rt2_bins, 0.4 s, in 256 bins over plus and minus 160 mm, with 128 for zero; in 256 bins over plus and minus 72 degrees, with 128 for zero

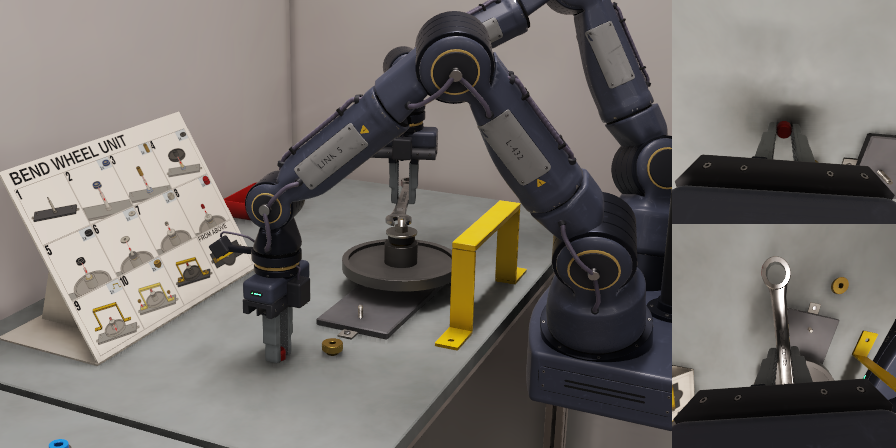R 452 -48 979, 0 -1 -100, -95 -30 0, 19. L 455 390 875, 0 0 -100, 1 -100 0, 21. Base. Camera -227 1544 1527, 43 -84 -33, -89 -45 -1

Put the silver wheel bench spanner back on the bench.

0 142 110 136 128 128 139 232 126 116 154 128 128 128 226 128 128 128
